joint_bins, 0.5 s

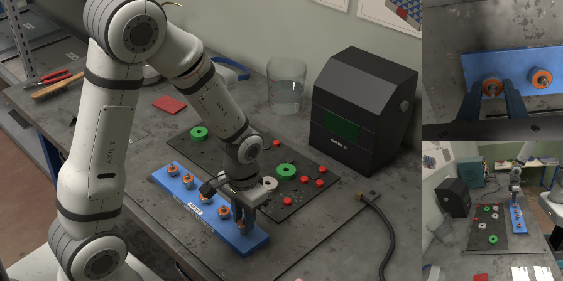R joints 12 15 139 0 26 -5, 392 -69 970, 1 0 -100, 12 99 0, 28. Torso joints 560. Base. Camera -208 -612 1823, 55 57 -61, 69 -72 -5

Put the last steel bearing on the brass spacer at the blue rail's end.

128 127 128 128 129 128 94 128 128 128 128
